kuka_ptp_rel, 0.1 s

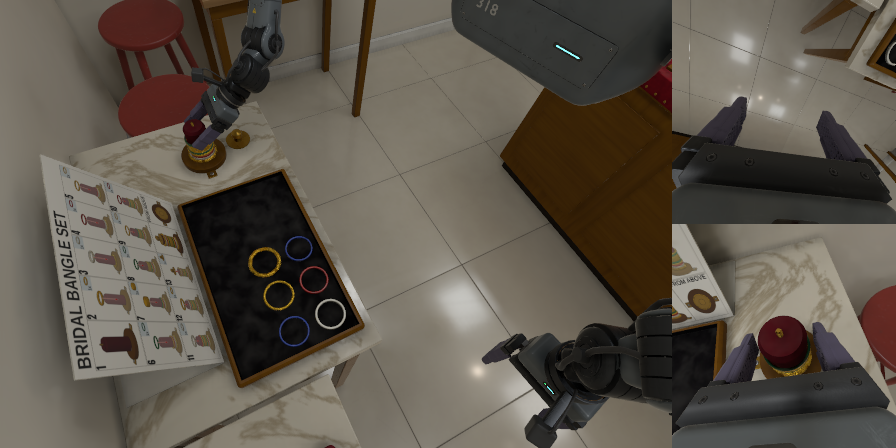R joints 26 79 -89 99 27 -33 -87, 419 -532 91, 74 -25 -63, -32 -95 0, 73. L joints 85 68 -100 121 -75 -10 -45, 376 326 228, 3 -4 -100, -12 -99 3, 94. Torso joints 634. Base. Camera 643 169 829, -37 -33 -87, -73 68 5

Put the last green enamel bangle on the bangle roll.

R: GRIP(81.9)
